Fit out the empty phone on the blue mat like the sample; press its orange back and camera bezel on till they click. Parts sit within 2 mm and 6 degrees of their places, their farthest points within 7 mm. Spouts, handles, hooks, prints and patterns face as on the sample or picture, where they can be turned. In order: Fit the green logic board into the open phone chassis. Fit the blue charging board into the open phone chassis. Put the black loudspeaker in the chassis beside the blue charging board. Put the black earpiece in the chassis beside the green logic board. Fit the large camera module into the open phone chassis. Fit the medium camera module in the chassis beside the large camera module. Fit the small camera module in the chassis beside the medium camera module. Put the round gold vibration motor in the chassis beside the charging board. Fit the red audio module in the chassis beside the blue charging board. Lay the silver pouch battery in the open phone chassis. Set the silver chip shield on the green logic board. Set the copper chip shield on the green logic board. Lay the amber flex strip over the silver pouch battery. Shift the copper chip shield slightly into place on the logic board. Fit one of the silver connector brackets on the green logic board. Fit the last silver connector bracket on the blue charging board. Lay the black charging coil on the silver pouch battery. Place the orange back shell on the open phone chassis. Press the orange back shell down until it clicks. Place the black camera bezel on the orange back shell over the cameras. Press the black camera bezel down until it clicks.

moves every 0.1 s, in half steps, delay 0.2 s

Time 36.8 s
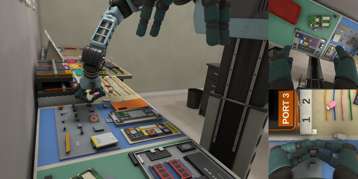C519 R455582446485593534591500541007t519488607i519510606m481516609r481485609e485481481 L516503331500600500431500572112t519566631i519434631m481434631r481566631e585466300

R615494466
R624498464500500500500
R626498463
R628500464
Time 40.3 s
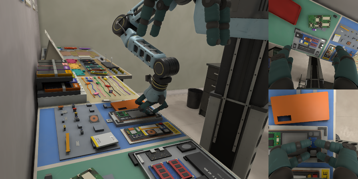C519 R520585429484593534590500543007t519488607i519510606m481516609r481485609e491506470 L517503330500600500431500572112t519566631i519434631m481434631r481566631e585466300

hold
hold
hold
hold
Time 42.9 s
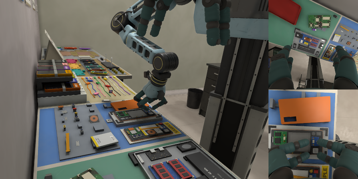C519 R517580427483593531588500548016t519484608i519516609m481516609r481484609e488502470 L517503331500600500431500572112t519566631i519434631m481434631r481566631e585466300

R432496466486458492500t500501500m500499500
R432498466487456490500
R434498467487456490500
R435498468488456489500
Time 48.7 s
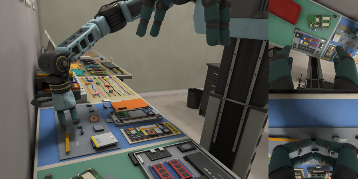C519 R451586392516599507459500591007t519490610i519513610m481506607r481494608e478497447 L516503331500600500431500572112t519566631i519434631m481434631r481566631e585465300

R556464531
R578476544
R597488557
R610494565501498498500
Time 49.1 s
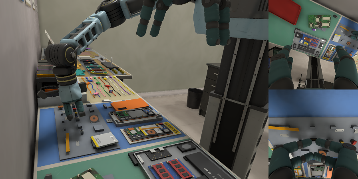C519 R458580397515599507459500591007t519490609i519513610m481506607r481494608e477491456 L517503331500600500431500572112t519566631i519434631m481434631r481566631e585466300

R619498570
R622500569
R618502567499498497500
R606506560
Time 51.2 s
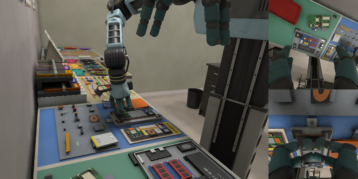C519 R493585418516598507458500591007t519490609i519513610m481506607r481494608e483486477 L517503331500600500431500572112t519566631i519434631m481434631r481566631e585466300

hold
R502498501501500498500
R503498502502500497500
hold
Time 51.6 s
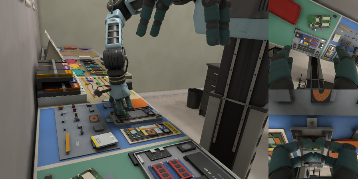C519 R493585418518598508458500591007t519490609i519513610m481506607r481494608e483486476 L517503331500600500431500572112t519566631i519434631m481434631r481566631e585466300

R503500499502500497500
hold
R503500499501500498500
R502500501501500498500
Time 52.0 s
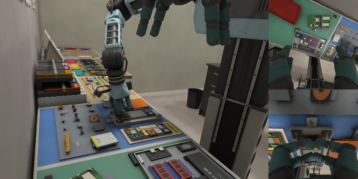C519 R493585418520598509458500591007t519490609i519513610m481506607r481494608e483486476 L517503331500600500431500572112t519566631i519434631m481434631r481566631e585466300

R503500502502500497500
hold
R503498499502500497500
hold
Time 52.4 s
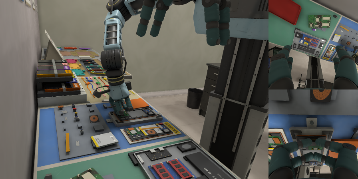C519 R494585419521597510458500591007t519490609i519513610m481506607r481494608e483487475 L517503331500600500431500572112t519566631i519434631m481434631r481566631e585466300

hold
R503500499501500498500
R502500501502500497500
hold
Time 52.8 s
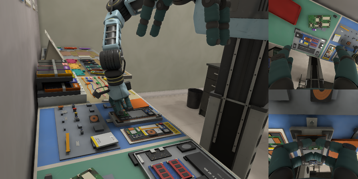C519 R494585419523597511458500591007t519490609i519513610m481506607r481494608e483487475 L517503331500600500431500572112t519566631i519434631m481434631r481566631e585466300

R502500501502500497500
hold
hold
R503500499501500498500
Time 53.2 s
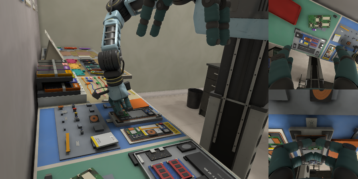C519 R493585419525596512458500591007t519490609i519513610m481506607r481494608e483487474 L517503331500600500431500572112t519566631i519434631m481434631r481566631e585466300

R503500499502500497500t500504498i500492494
hold
R502500501
R502502501
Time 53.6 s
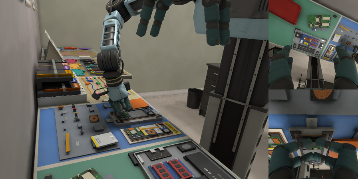C519 R494585419526596512458500591007t519490610i519512609m481506607r481494608e482488474 L517503331500600500431500572112t519566631i519434631m481434631r481566631e585466300

R503502499
R502500497
R504500500
R504500505
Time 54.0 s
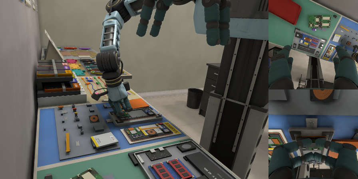C519 R493585419526596512458500591007t519490610i519512609m481506607r481494608e482488474 L517503331500600500431500572112t519566631i519434631m481434631r481566631e585466300

R504500505
R502500501
hold
hold
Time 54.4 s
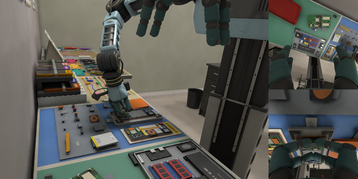C519 R494585419526596512458500591007t519490610i519512609m481506607r481494608e483488474 L517503331500600500431500572112t519566631i519434631m481434631r481566631e585466300

R503500499
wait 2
Rt500503498i500496498m500499499r500501499
Rt500499500i500499500m500499500r500499500
Rt500498500i500502500m500502500r500498500
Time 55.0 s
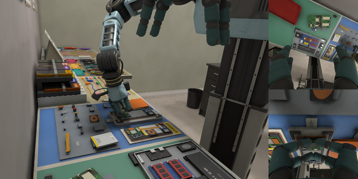C519 R494585419526596512458500591007t519490610i519512609m481506607r481494608e483488474 L517503331500600500431500572112t519566631i519434631m481434631r481566631e585466300

Rt500495500i500505500m500504500r500496500
Rt500496500i500504500m500506500r500495500
Ri500500499m500505501
Rt500500499i500498500r500497501
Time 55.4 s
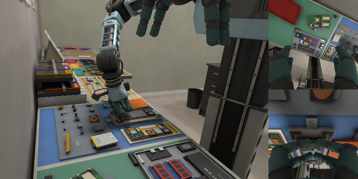C519 R494586419526596513458500591014t519486610i519515609m481510608r481490608e482488474 L517503331500600500431500572112t519566631i519434631m481434631r481566631e585466300

Rm500502501r500498501
R503494499
R503486499
R498478499500506500500
R492474498500514500500
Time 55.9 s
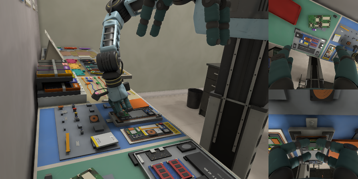C519 R494585419526596513458500591012t519486609i519514609m481513609r481487609e482488474 L517503331500600500431500572112t519566631i519434631m481434631r481566631e585466300

R481474494501526503500
R470478488501536503500
R462482486500542504500
R458488485498546503500
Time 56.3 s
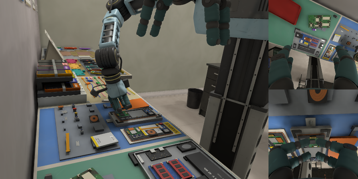C519 R492581418527596510466499594012t519486609i519514609m481513609r481487609e483485476 L517503331500600500431500572112t519566631i519434631m481434631r481566631e585466300

R458492485498548503500
R459496486500550504500
R459498486500550504500
R462498486500548504500
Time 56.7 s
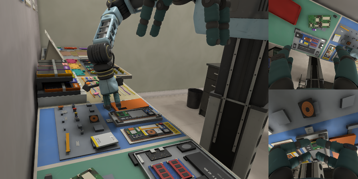C519 R485580415527596503492500600012t519486609i519514609m481513609r481487609e483484476 L517503331500600500431500572112t519566631i519434631m481434631r481566631e585466300

R462498486500548504500
R462498486500548504500
R462498486502550505500
R464498487502550505500
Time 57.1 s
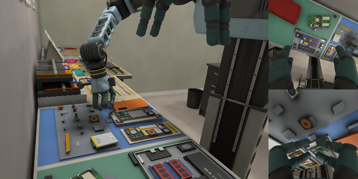C519 R479580413525597496517499599012t519486609i519514609m481513609r481487609e483484476 L517503331500600500431500572112t519566631i519434631m481434631r481566631e585466300

R464498487502550505500
R464498487502548505500
R462498486502548504500e494500490
R462498486502548504500e493500487
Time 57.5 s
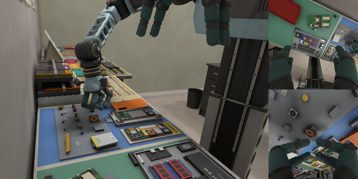C519 R471580410520597490547500588012t519486609i519514609m481513609r481487609e482484476 L517503331500600500431500572112t519566631i519434631m481434631r481566631e585466300

R461500483502548504500
R460500485502548504500
R459500484502548504500
R459502484502548504500
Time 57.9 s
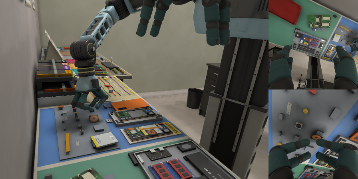C519 R464580407515598486570499572012t519486609i519514609m481513609r481487609e482485474 L517503331500600500431500572112t519566631i519434631m481434631r481566631e585465300

R460504485502544504500
R464508487502538504500
R474512490501528503500
R485516494501518503500
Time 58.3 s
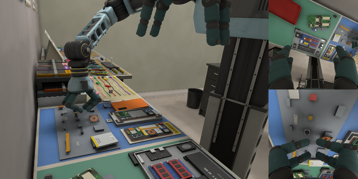C519 R458580405510598485585499553012t519486609i519514609m481513609r481487609e481486472 L517503331500600500431500572112t519566631i519434631m481434631r481566631e585465300

R497514498
hold
R503502499500502500500
hold
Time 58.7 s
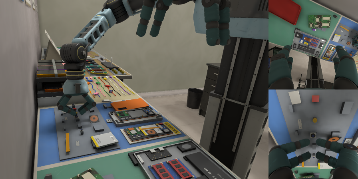C519 R454583403507599484591500541012t519486609i519514609m481513609r481487609e481488470 L517503331500600500431500572112t519566631i519434631m481434631r481566631e585465300

hold
hold
hold
hold
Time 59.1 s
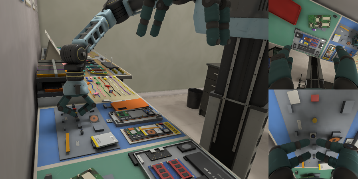C519 R454583403507598484591500541012t519486609i519514609m481513609r481487609e481488469 L517503331500600500431500572112t519566631i519434631m481434631r481566631e585465300

R502504501
R502510501
R502516501500498500500
R502516501
R502514501
R503510499
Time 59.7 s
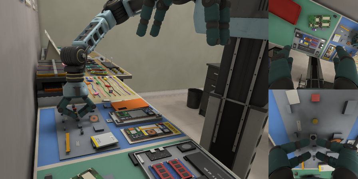C519 R454586403507598484591500541012t519486609i519514609m481513609r481487609e481489469 L517503331500600500431500572112t519566631i519434631m481434631r481566631e585465300

hold
hold
hold
Rt500505500i500495500m500495500r500505500
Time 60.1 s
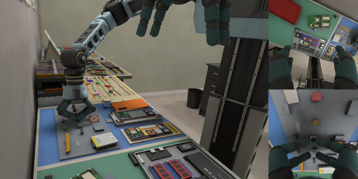C519 R454587403507598484591500541012t519486609i519514609m481513609r481487609e481490468 L517503331500600500431500572112t519566631i519434631m481434631r481566631e585465300

hold
Rt500505500i500495500m500495500r500505500
Rt500503500m500495500r500505500
Rt500500499i500499499m500495500r500505500
Rt500502498i500496497m500499499r500501499
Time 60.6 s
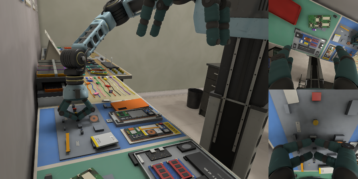C519 R454587403507598484591500541005t519490610i519510610m481508609r481492609e481490468 L517503331500600500431500572112t519566631i519434631m481434631r481566631e585465300

Rt500504497i500494496m500498497r500503497
Rt500505497i500493496m500497496r500504496
Ri500493495
Rr500503497
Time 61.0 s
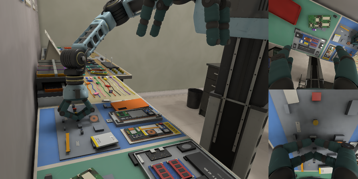C519 R454587403507598484591500541005t519489610i519510610m481507608r481494609e481490468 L517503331500600500431500572112t519566631i519434631m481434631r481566631e585465300

hold
R502492501
R504484500
R513470501
R525460500
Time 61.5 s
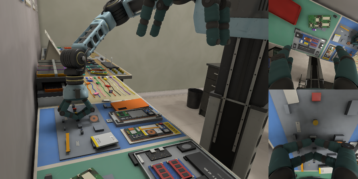C519 R454586403507598484591500541005t519489610i519510610m481506607r481494608e481490468 L517503331500600500431500572112t519566631i519434631m481434631r481566631e585465300

R546462503
R566470505
R591482506500498500500
R607492505
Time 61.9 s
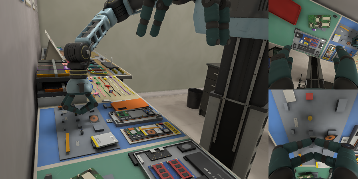C519 R459581404507599484591500541005t519489610i519510610m481506607r481494608e481486473 L517503331500600500431500572112t519566631i519434631m481434631r481566631e585465300

R621498506
R626500509
R622500507
R613502507
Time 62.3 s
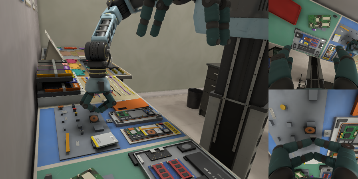C519 R475580405507599484591501542005t519490610i519510610m481506607r481494608e483484477 L517503331500600500431500572112t519566631i519434631m481434631r481566631e585465300

R596510506
R573518505
R545522502500498500500
R522522501
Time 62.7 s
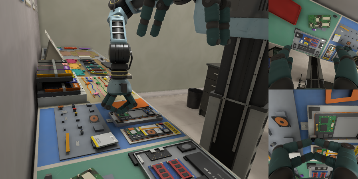C519 R494581407507599484591500542005t519490610i519510610m481506607r481494608e485485479 L517503331500600500431500572112t519566631i519434631m481434631r481566631e585465300

R509516500
hold
hold
hold
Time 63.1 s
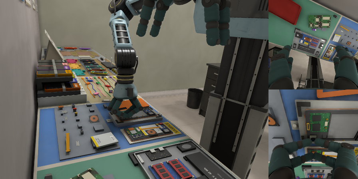C519 R497584407507599484590500543005t519490610i519510610m481506607r481494608e485487478 L516503331500600500431500572112t519566631i519434631m481434631r481566631e585465300

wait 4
R503498499498500499500
hold
hold
R503500499498500499500
hold
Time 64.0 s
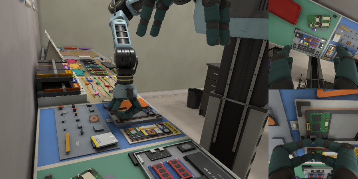C519 R497584407507598484590500543005t519490610i519510610m481506607r481494608e485487478 L517503331500600500431500572112t519566631i519434631m481434631r481566631e585465300

R503500502497500498500
hold
R503498502497500498500
R503498499
